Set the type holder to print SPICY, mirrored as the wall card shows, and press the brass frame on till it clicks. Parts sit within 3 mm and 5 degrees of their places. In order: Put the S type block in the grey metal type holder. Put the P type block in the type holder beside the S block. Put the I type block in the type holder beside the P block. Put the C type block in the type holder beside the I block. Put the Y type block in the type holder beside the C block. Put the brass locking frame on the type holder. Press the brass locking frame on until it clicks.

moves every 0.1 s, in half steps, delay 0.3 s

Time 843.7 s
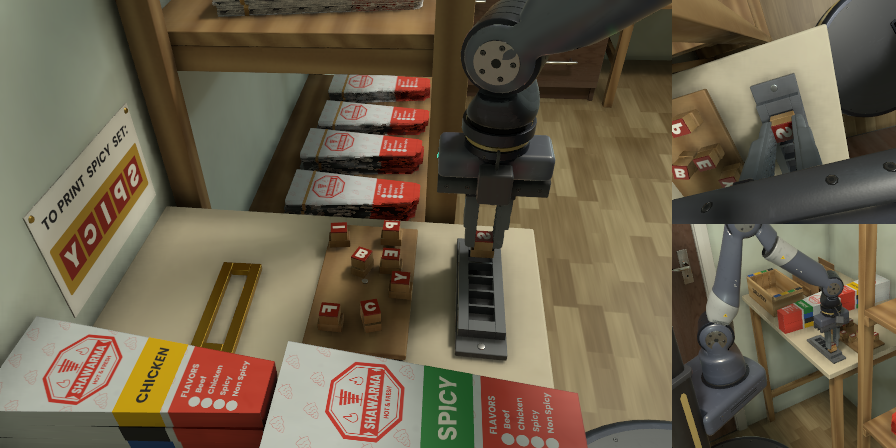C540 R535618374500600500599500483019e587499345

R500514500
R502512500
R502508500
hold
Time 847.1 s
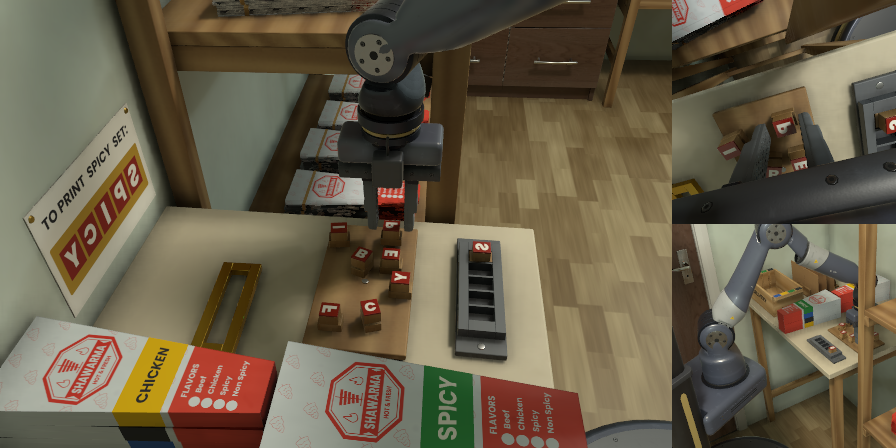C540 R510620386500600500599500483032e568510354

hold
hold
hold
R500496498
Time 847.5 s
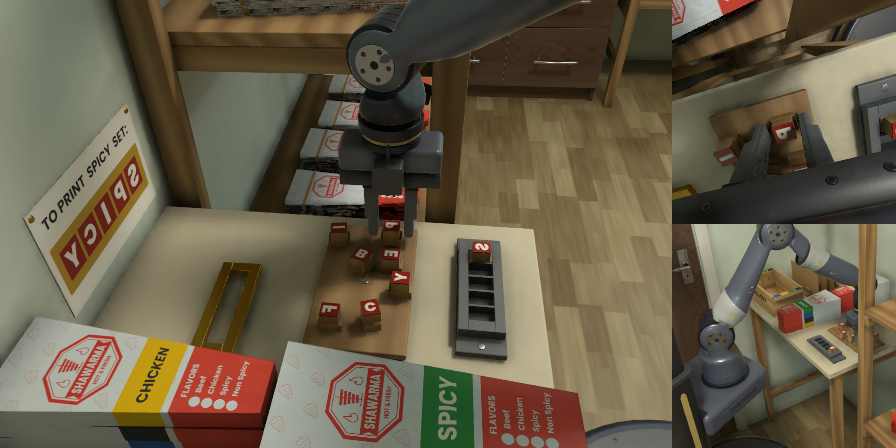C540 R510622386500600500599500483028e568511354

R500480498500500500492
R504462498
R513458492
R526466483
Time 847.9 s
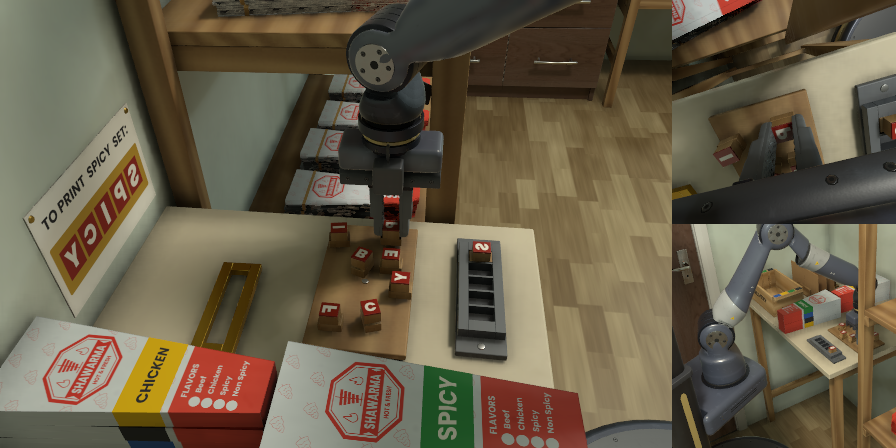C540 R510622386500600500599500483019e568511354

R550476464
R572484447
R584492440
R578500445500500500500
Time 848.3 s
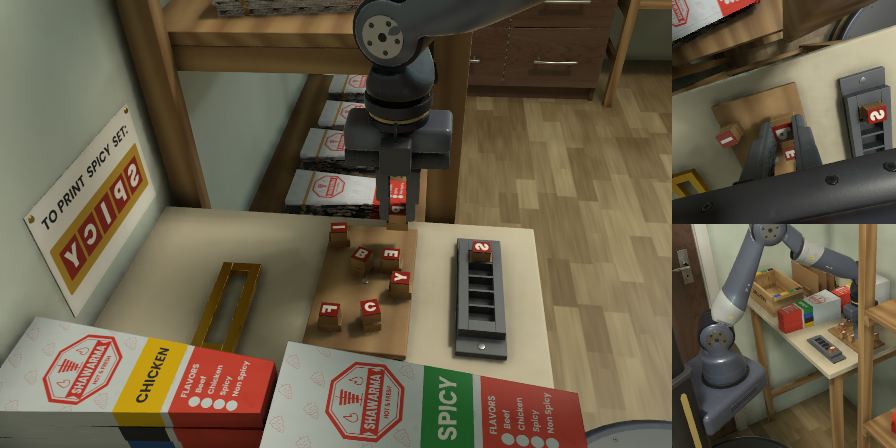C540 R513614384500600500599500483019e573506351

R559508457
R537518474
R517526488
R504526498
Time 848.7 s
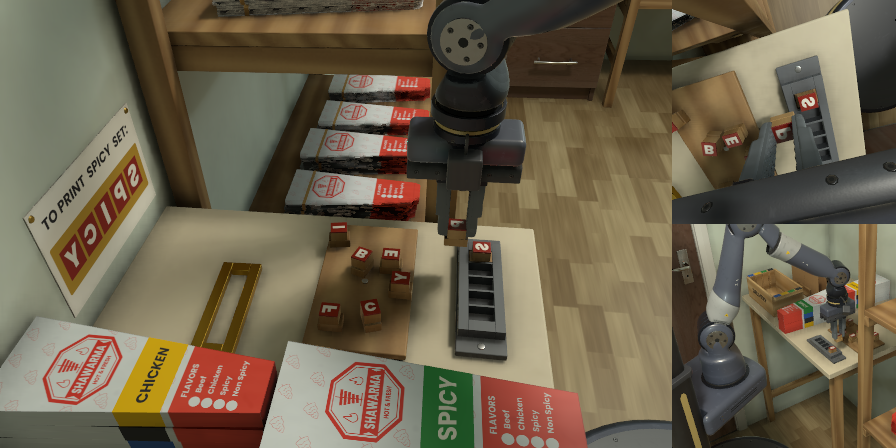C540 R529612372500600500599500483019e586498343

R500516500
hold
hold
hold
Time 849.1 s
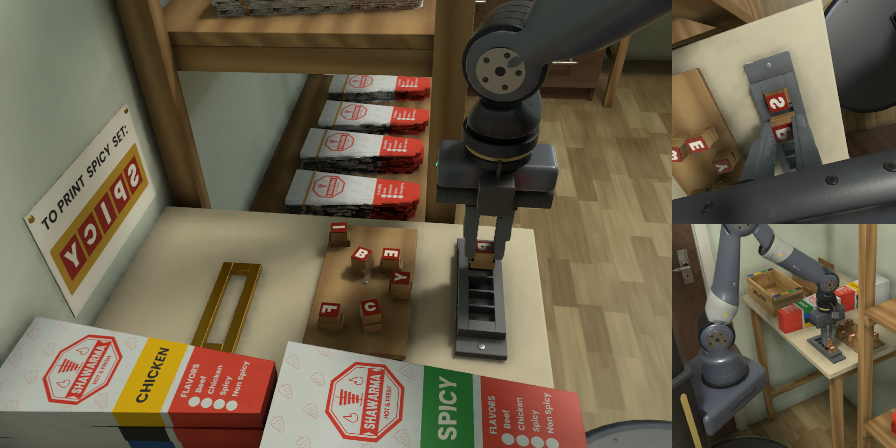C540 R534616368500600500599500483019e587498342

R500502502
hold
R500504502
R500508500
R500510500
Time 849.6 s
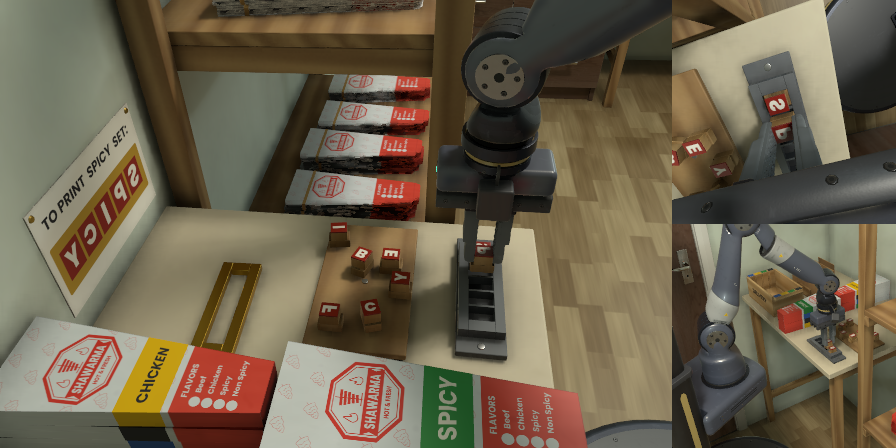C540 R534618368500600500599500483019e586498343

R500510500
R500510500
R500510500
R502508500
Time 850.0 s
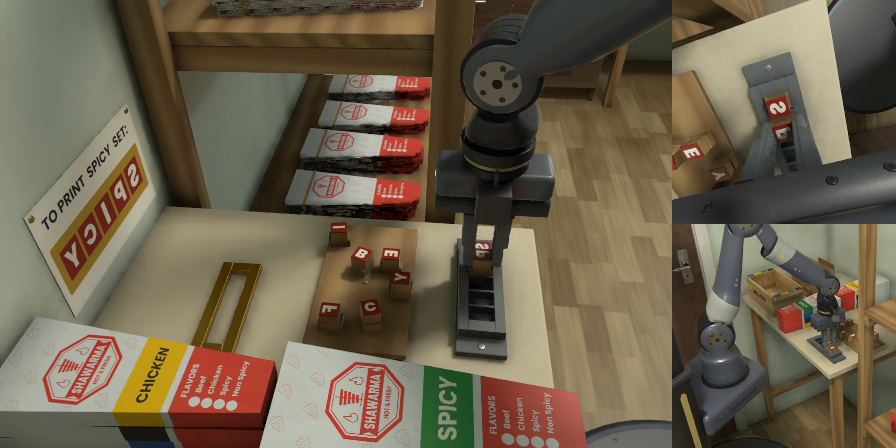C540 R534620369500600500599500483019e585499343

hold
hold
R500500500500500500510
hold
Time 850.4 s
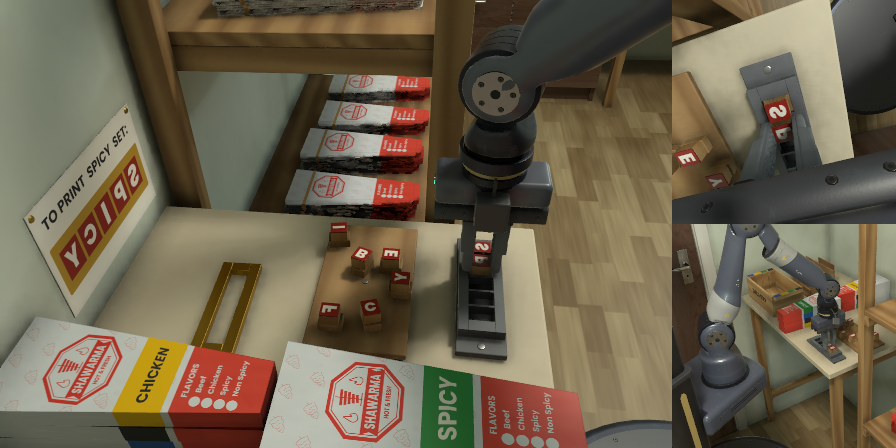C540 R534622369500600500599500483019e584500344

hold
hold
R500492500
R500480500
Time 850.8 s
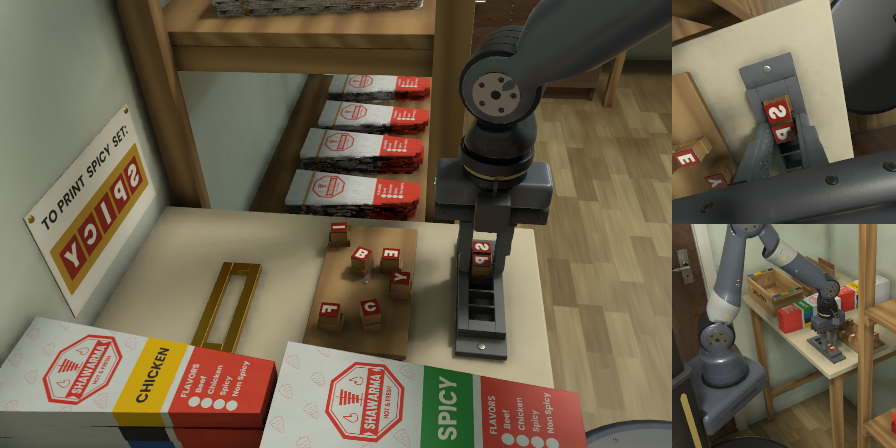C540 R534622369500600500599500483029e584500344

R496470502500500500503
R485468508500498500500
R466472516500496500500
R442480525500494500500
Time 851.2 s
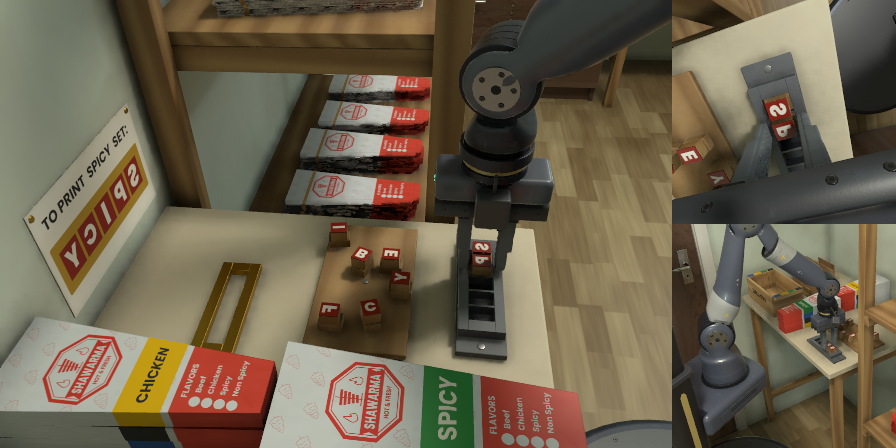C540 R534620369500600500599500483029e585499343

R427488530500492500500
R421494533500490500500
R419498535500490500500
R419500535500492500500
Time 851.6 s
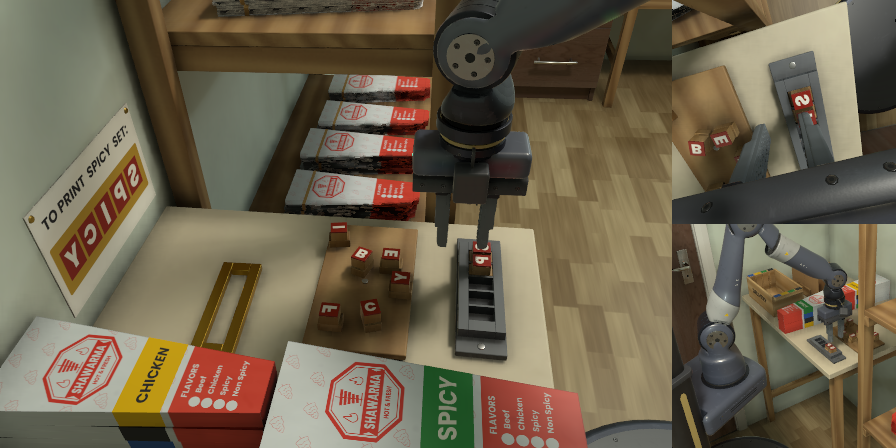C540 R526614372500600500599500486032e583500344

R421500533500492502500
R425500533500492502500
R439504527500492500500
R458512519
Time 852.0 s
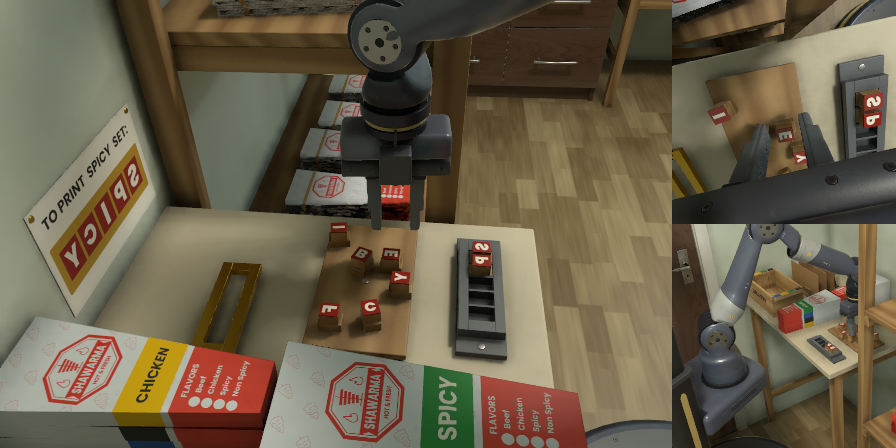C540 R508613380501600500600499493032e571507349

R477512511500498502500
hold
hold
hold
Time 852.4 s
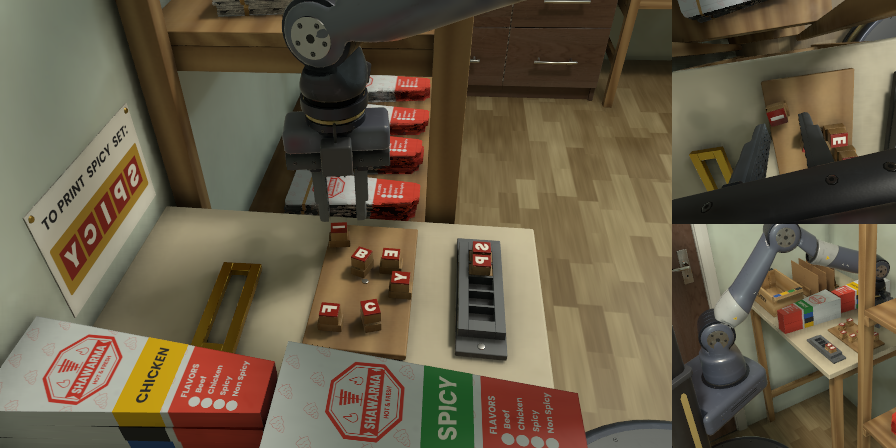C540 R495615385501600500600499498032e561516354

hold
R502510500
R502520500
R502528500
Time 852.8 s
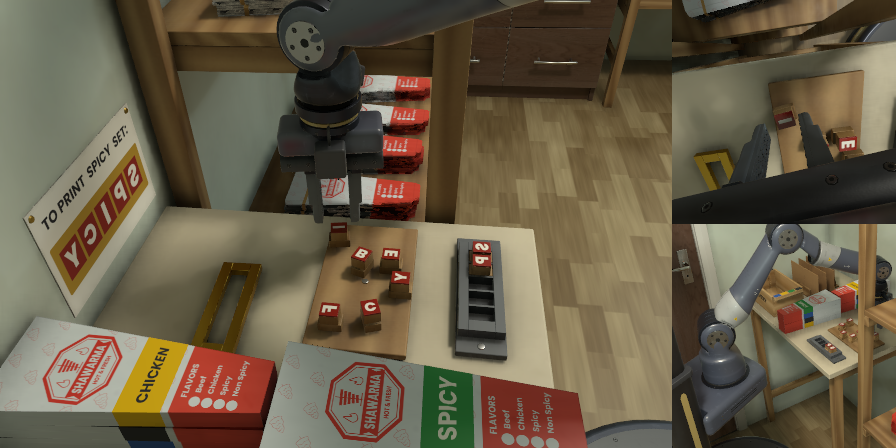C540 R494616386500600500600500499032e561516354

R502528500
R502518500
hold
hold
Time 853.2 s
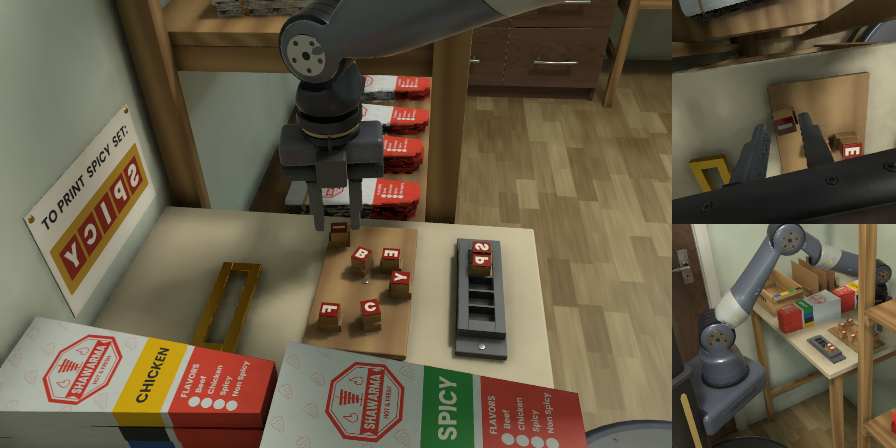C540 R494619386500600500600500499032e559518355

R502498498500500500481
hold
hold
hold
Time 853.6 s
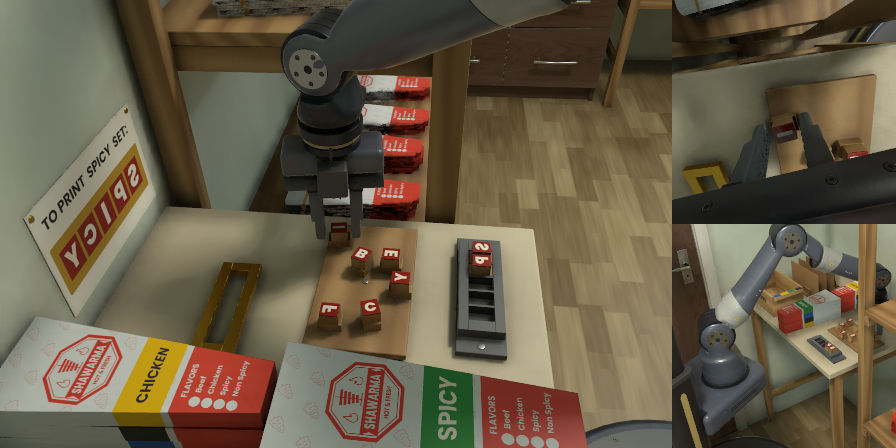C540 R494622386500600500600500499032e558519355

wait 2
R502496500500500500492
R502480500
R502462500
R511458495
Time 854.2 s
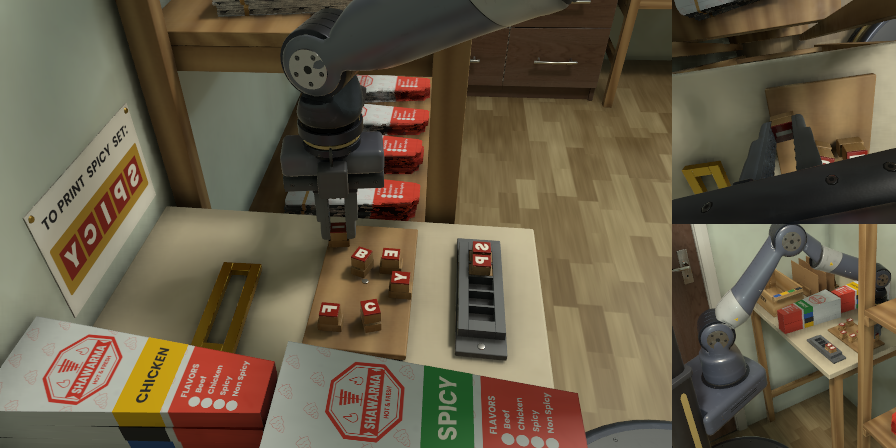C540 R494622386500600500600500499019e558518355

R524464485500502500500
R547476472500506500500
R568484460500508500500
R575492455500508500500
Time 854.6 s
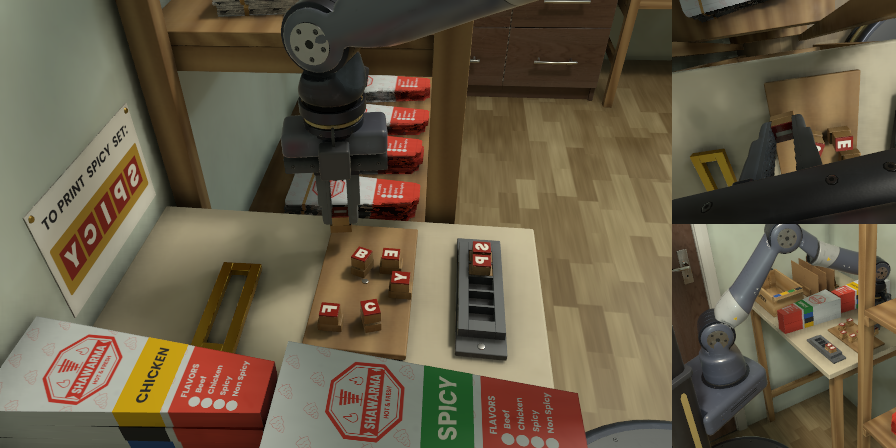C540 R495616385500600500600500499019e561516354

R577496455500508500500
R581498454500510498500
R581498452500510498500
R575500455500508500500
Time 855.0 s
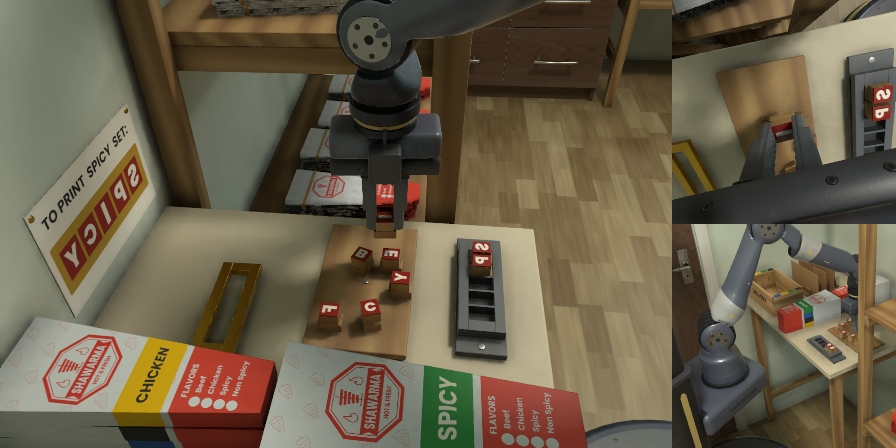C540 R509612377499600500600501493019e572507348

R570502458500506500500
R555508468500506498500
R532518482
R515526492498502500500
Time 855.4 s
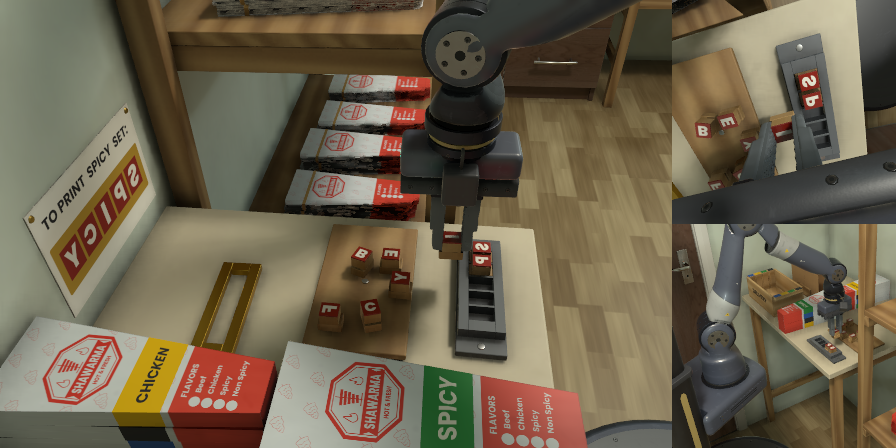C540 R527612367499600501599501486019e584499342

R504526498
R500516500500500500500
hold
hold
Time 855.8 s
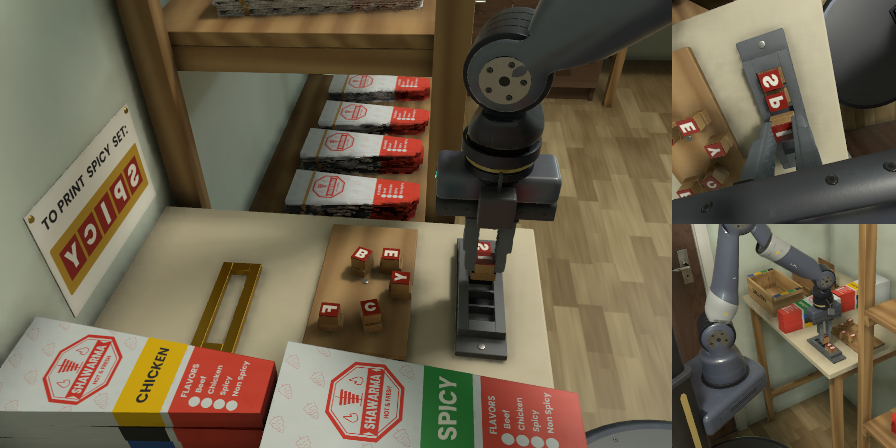C540 R533616363500600500599500483019e588497340

hold
R500500500
R500502500
R500506500
R500508500
R502510500
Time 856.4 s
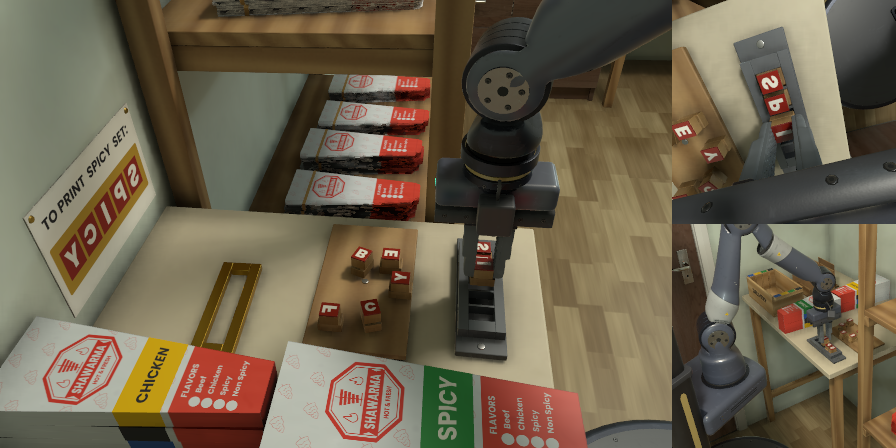C540 R533618363500600500599500483019e586498340

R502510500
R500510500
R500510500
R500508500
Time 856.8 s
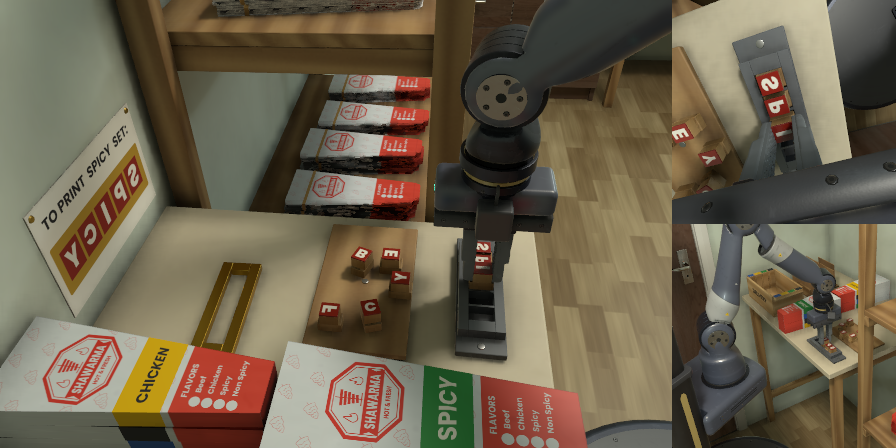C540 R533620363500600500599500483019e585499341

hold
hold
hold
R502500500500500500510
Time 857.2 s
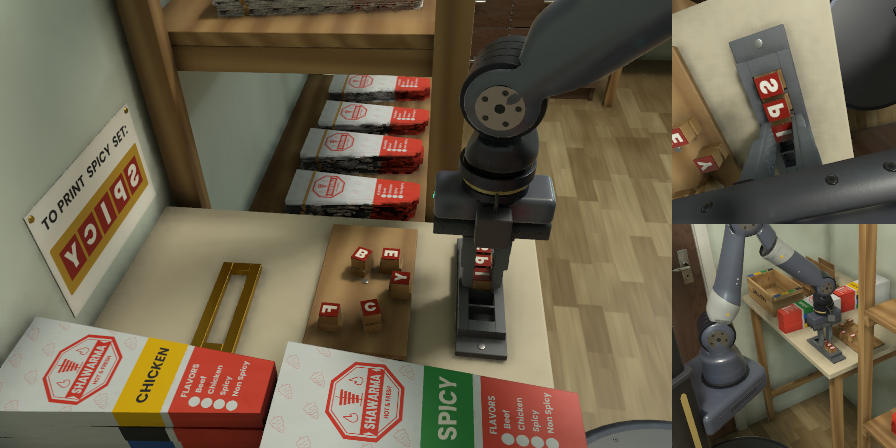C540 R533622363500600500599500483019e584499341

hold
hold
hold
R500492500
R500478500
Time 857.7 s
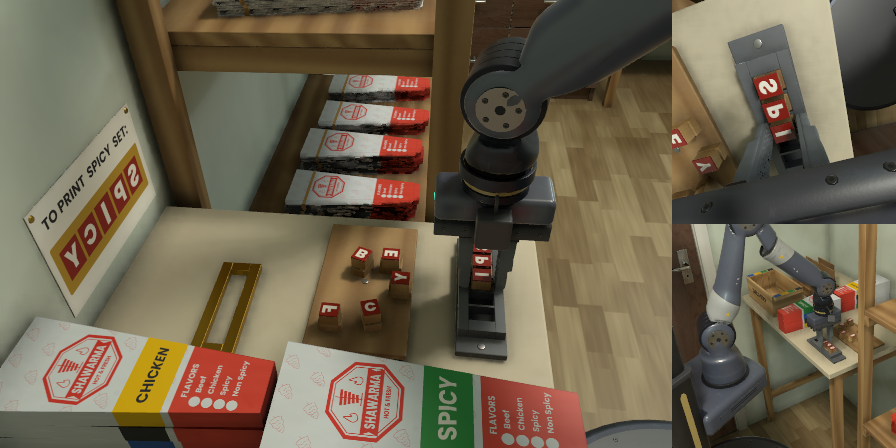C540 R533622363500600500599500483029e583499341

R498468498500494500503
R492466497500484500500
R481472494500468500500
R469478491500446500500
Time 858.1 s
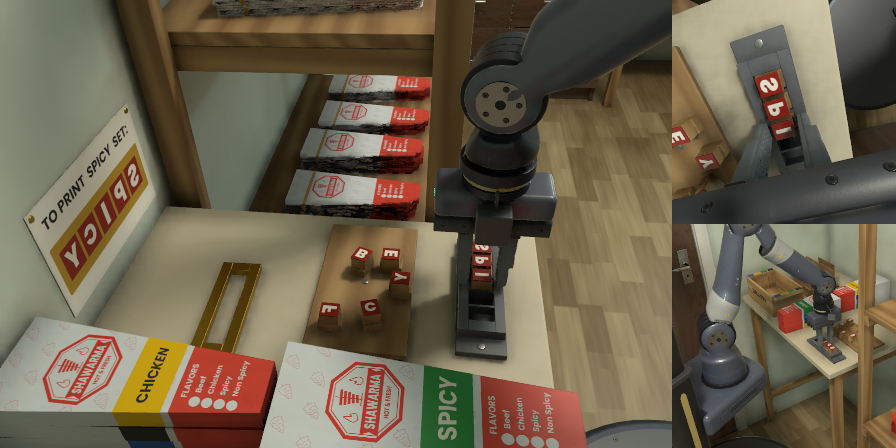C540 R533620363500600500599500483029e585499341

R460486488500430500500
R458496487500426500500
R458500487498424500500
R458500487498424500500
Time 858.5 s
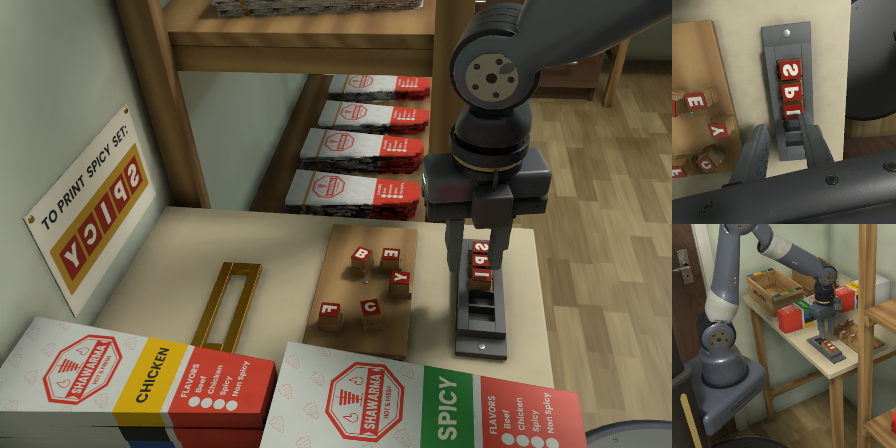C540 R529614361500600500600500509032e587498339

R456500487500424500500
R456498487500422502500
R458500487500424500500
R458500487500424500500
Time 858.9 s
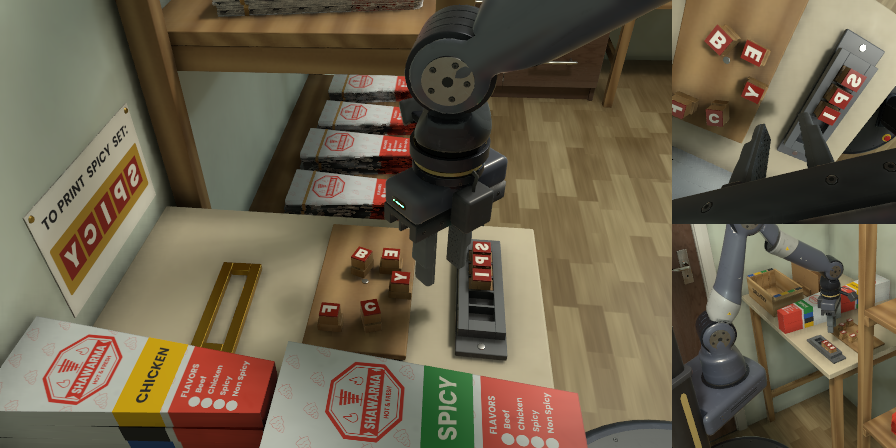C540 R520613359500600500583500556032e581500339

R458500487498424500500
R460498486498426500500
R467502490500440502500
R479512494500460502500
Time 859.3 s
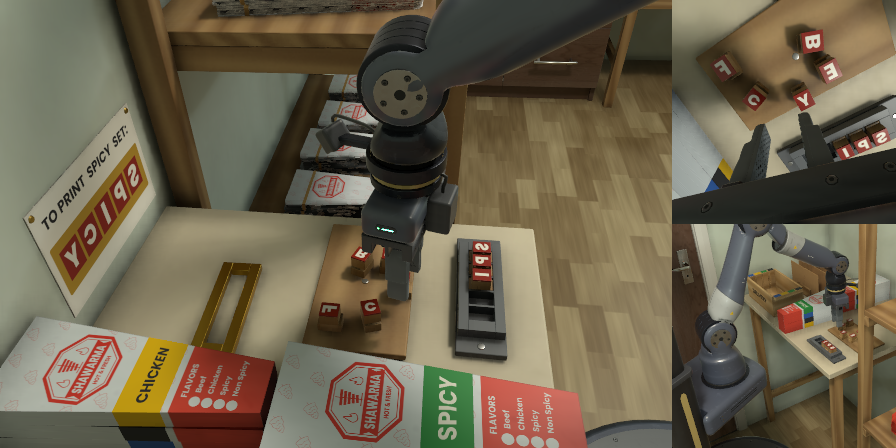C540 R510613355500600500532500595032e574503338

R490512497500478500500
hold
hold
hold
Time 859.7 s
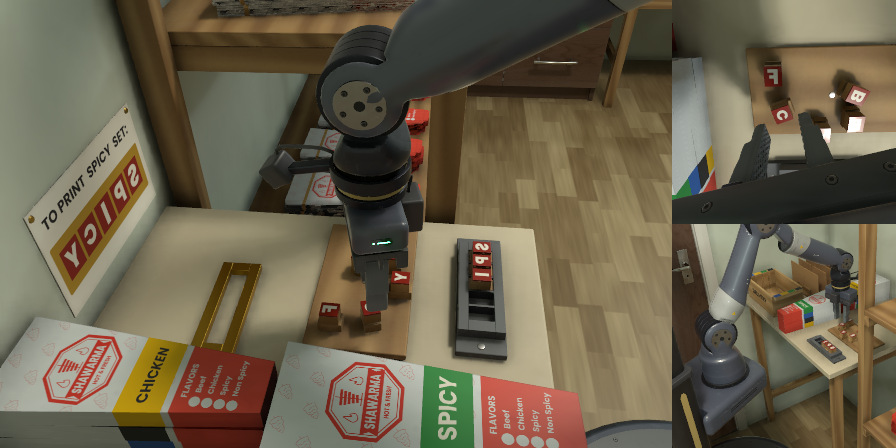C540 R502615353500600500487500599032e569506338

R502510500
R502522500
R500528500500498500500
R500528500500498500481
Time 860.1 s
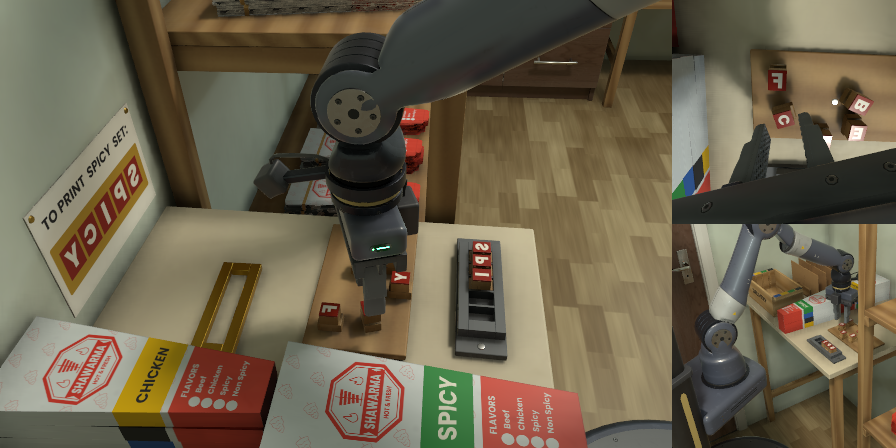C540 R502615353500600500483500599032e568507338

R502518500
R502506500
hold
hold
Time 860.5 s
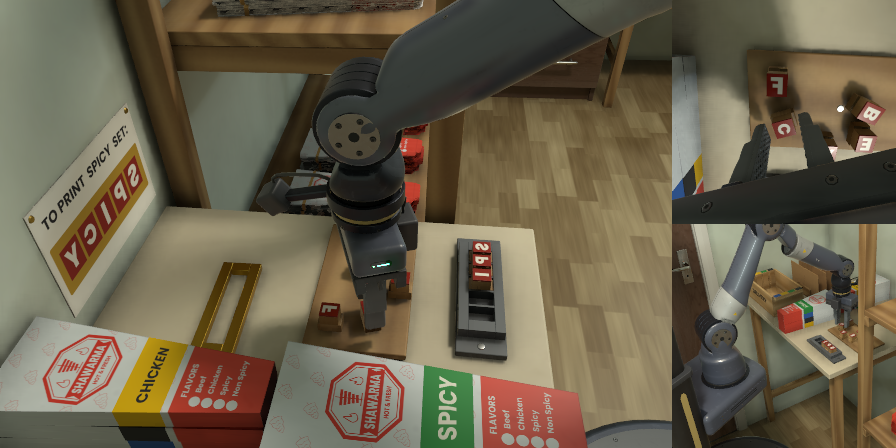C540 R502621353500600500483500598032e565509339

hold
R502496500500500500492
R502480500
R502462500500502500500
R506458501500510500500
R512466503500522500500
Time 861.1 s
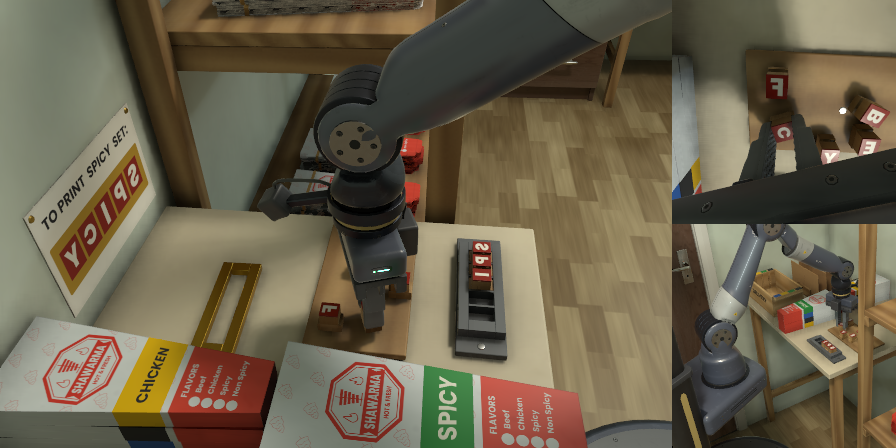C540 R502622353500600500483500599019e565509339

R525476505500544500500
R537486506500564500500
R541492505500572500500
R543496505500574500500
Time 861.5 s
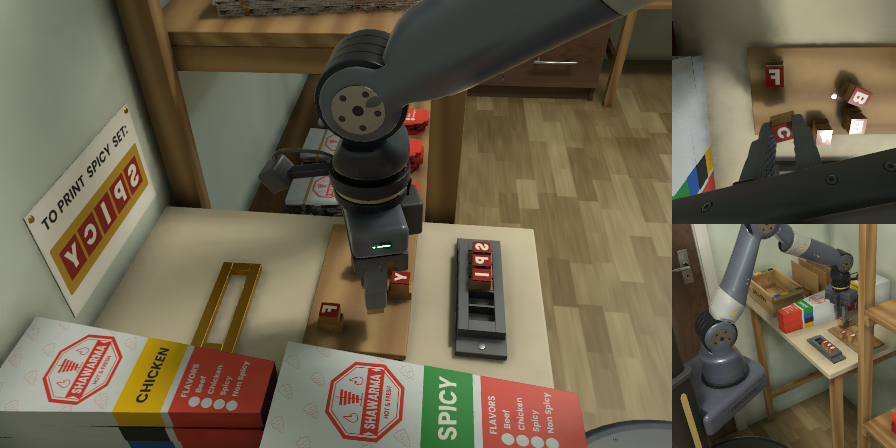C540 R503614353500600500491500600019e570506338

R543498507500576500500
R543500507500576500500
R543500505500576500500
R543498505502578500500
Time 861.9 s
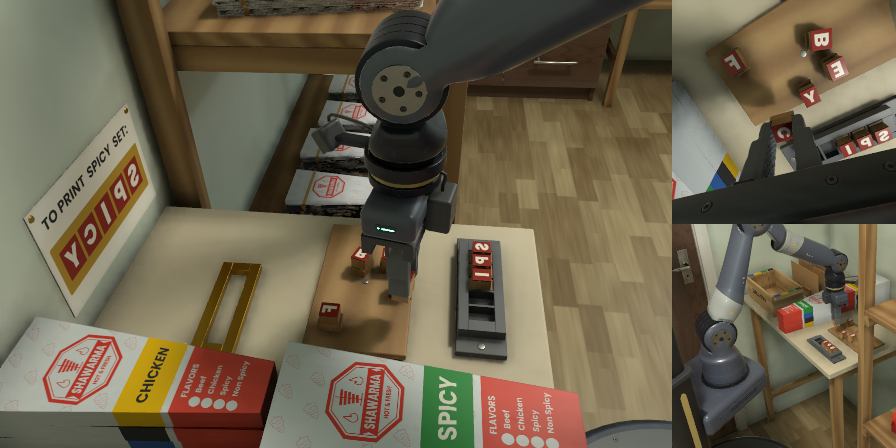C540 R510612354500600500536500593019e577502338

R543498507502578498500
R541500507500574500500
R541500507500574500500
R539500506500570500500
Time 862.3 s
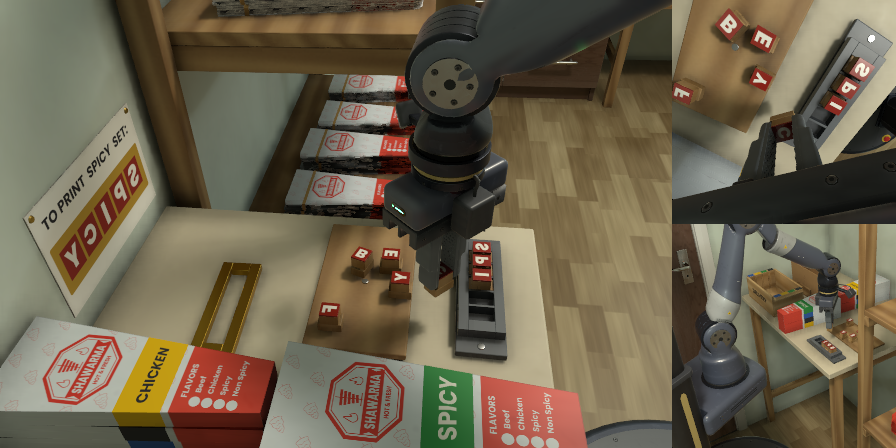C540 R521612356500600500586500551019e583499337

R529508503500552500500
R518518502500532500500
R508526501500514500500
R502528502500504500500
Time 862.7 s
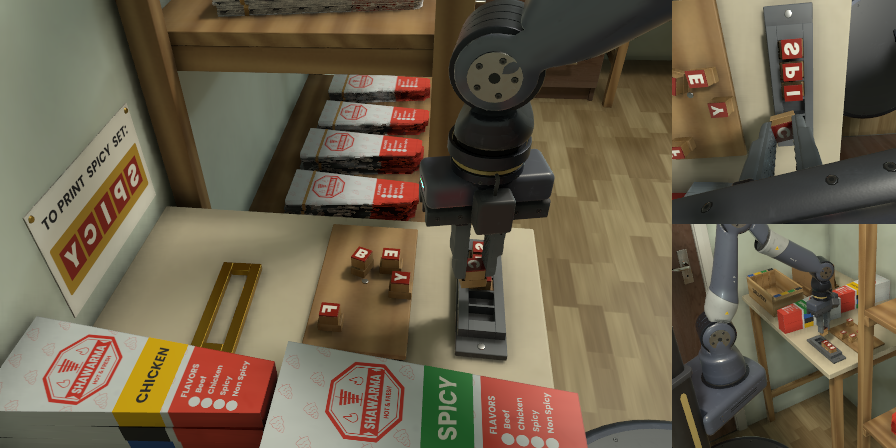C540 R530612357500600500600500499019e589497337

R500518500
hold
hold
hold
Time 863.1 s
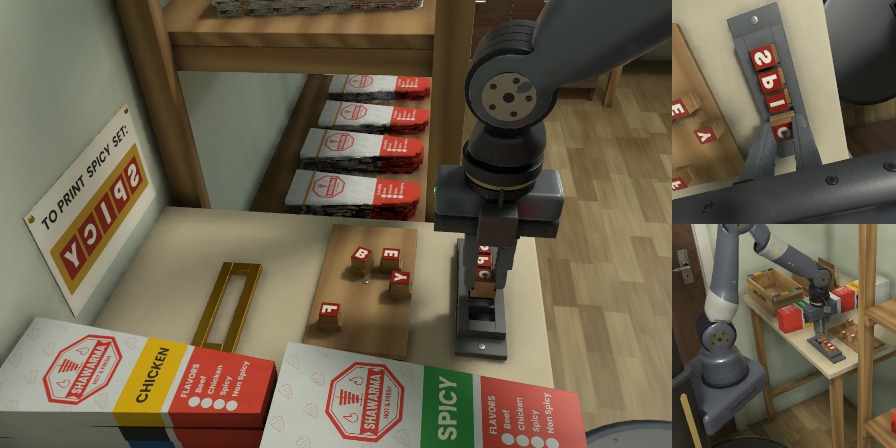C540 R532617357500600500599500484019e587498338

R502500500
R502502500
R502506502
R502508502
R500510500
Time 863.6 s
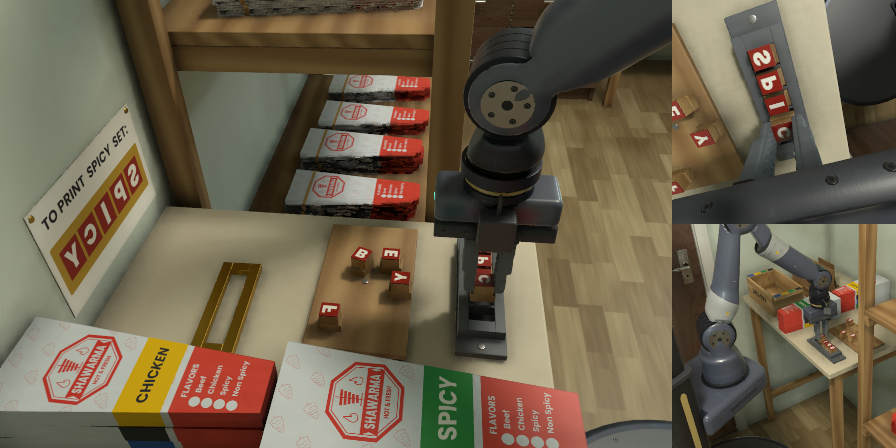C540 R532618357500600500599500484019e587498338

R500510500
R502512500
R502512500
R502508500
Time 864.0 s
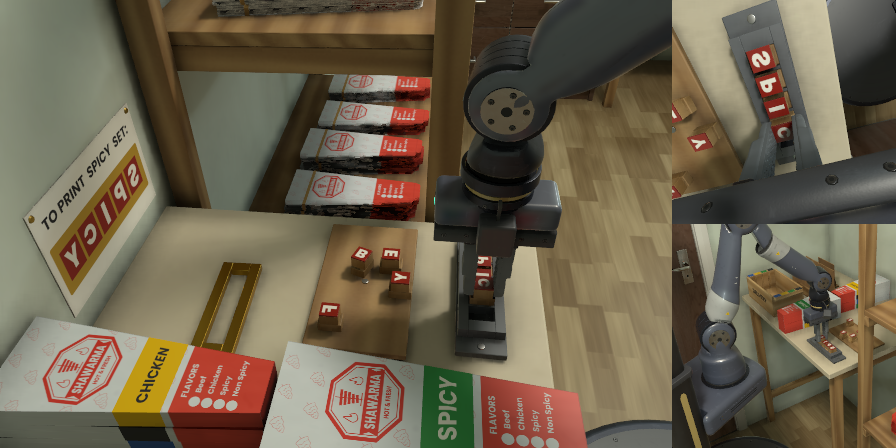C540 R532620357500600500599500484019e585498339

hold
hold
R502500500500500500510
hold
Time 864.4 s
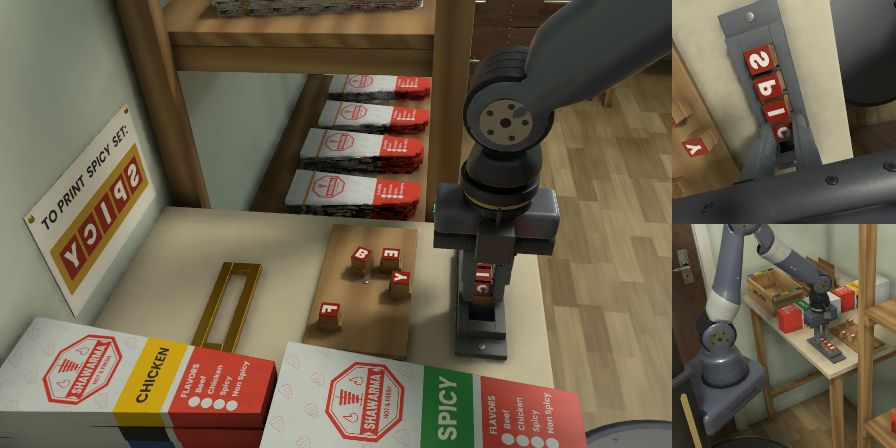C540 R532622357500600500599500484019e584499339

R500500500
hold
R500492500
R500480500
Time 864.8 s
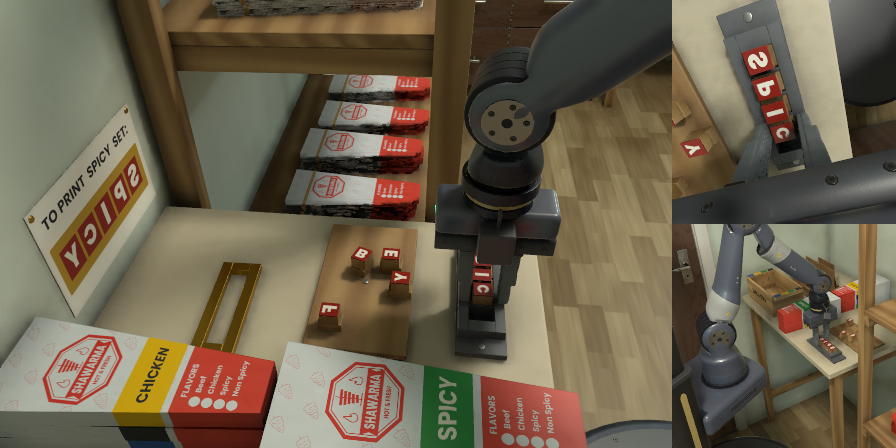C540 R532622357500600500599500484029e584499339

R494470503500500500503
R485466506
R467470510
R445480516500502500500
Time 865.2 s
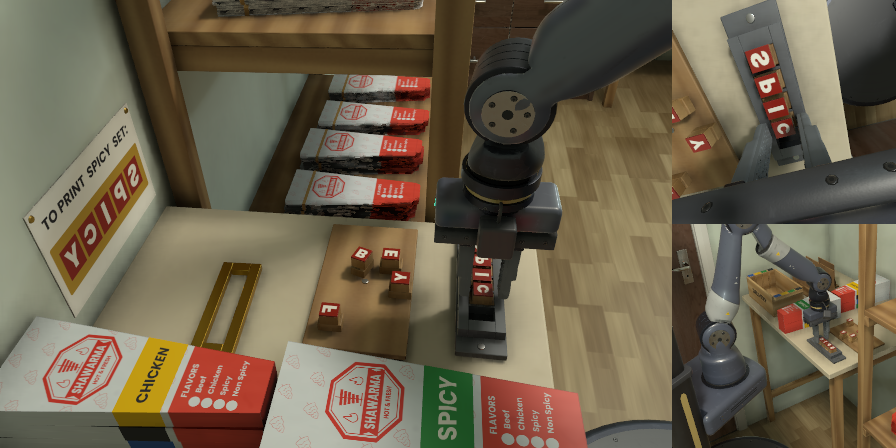C540 R532619357500600500599500484029e585498339

R432490520
R426496521
R440502517
R459512511
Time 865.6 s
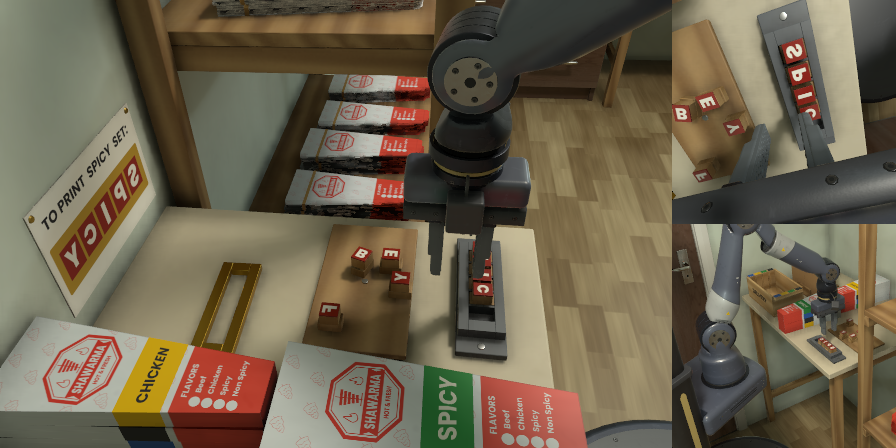C540 R523614360500600500599500483032e584499339

R479512506
R492506503
hold
hold
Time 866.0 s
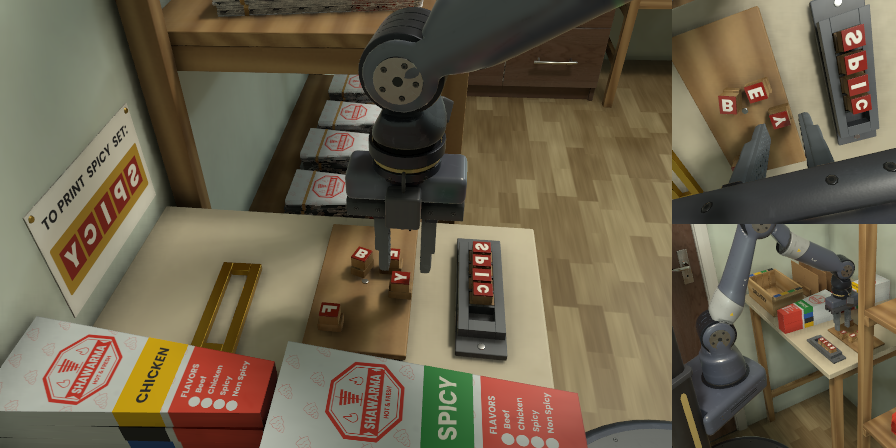C540 R512615363500600500599500483032e574504342

R502510500
R502520498
R502528498
R500528500
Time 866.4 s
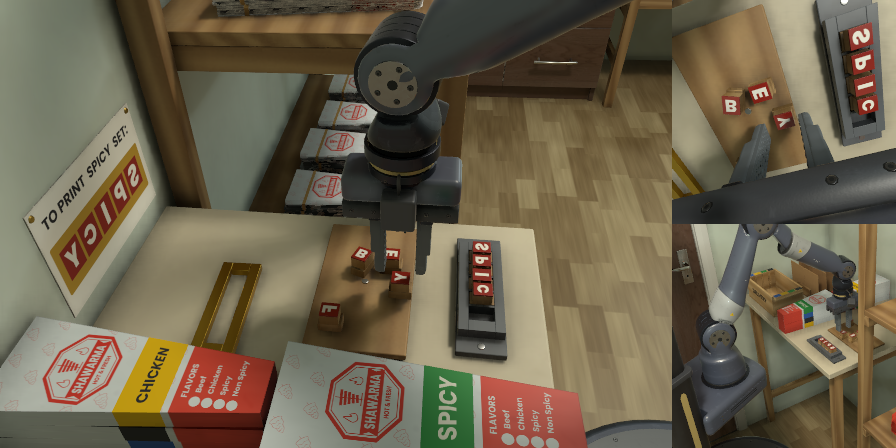C540 R510616363500600500599500483032e573504342

R500518502
hold
R502500500
R502500500500500500481
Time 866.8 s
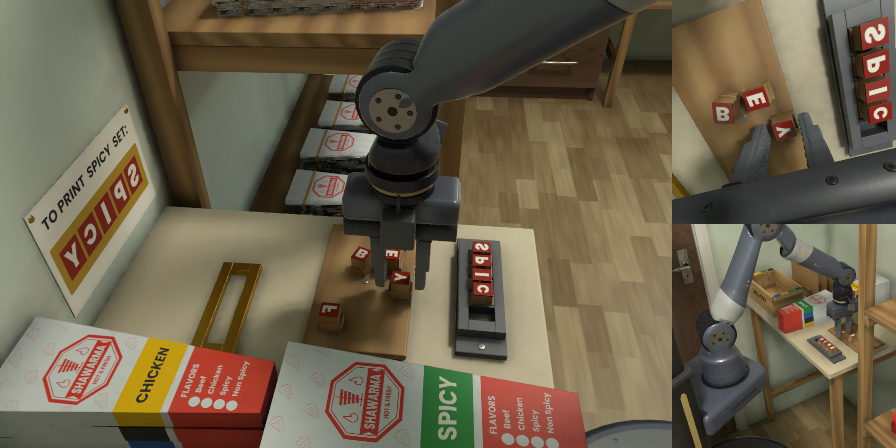C540 R510622363500600500599500483032e570506343

hold
R500498500
hold
hold
hold
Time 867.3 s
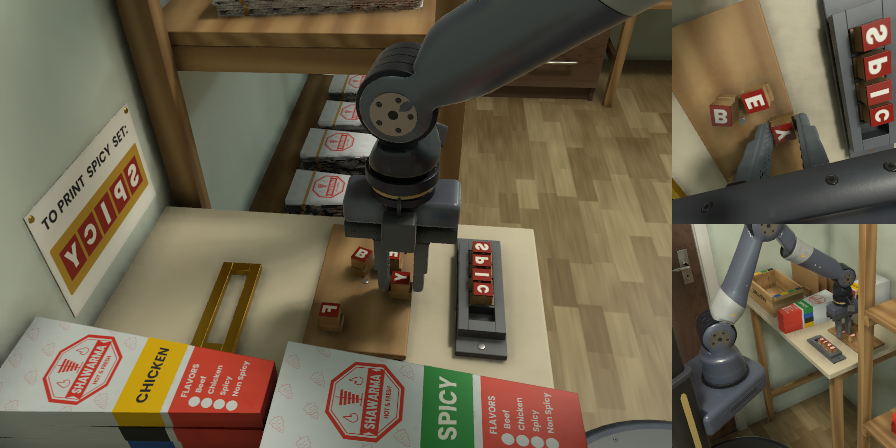C540 R511622363500600500599500483023e570506343

R502496500500500500492
R502480500
R502462500
R511460495
R523466487
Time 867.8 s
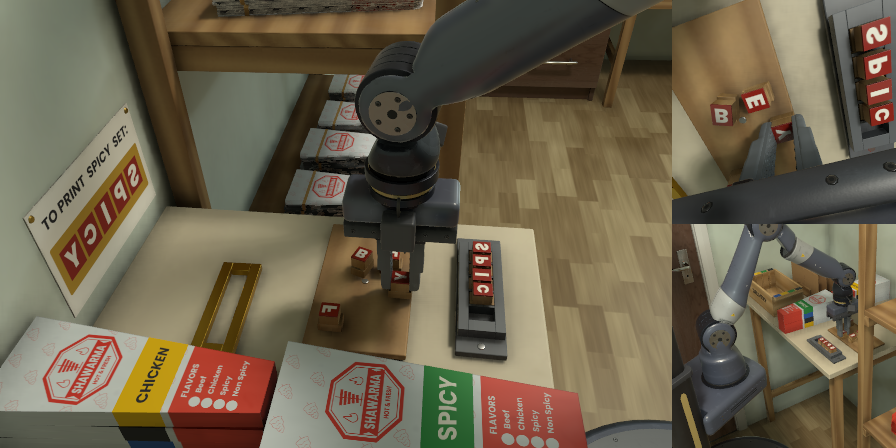C540 R511622363500600500599500483019e570506343

R543476475
R562484465
R568492462
R568498464500498500500
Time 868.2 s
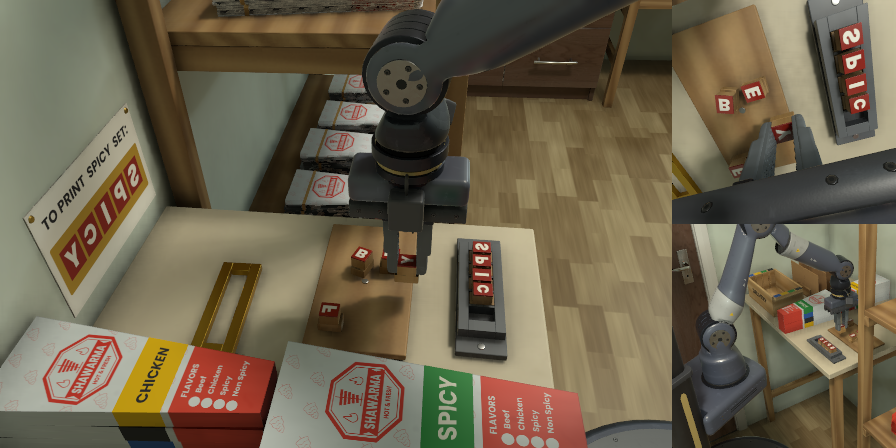C540 R513614362500600500599500483019e576503341

R551510472
R532518482
R513526492
R504526500
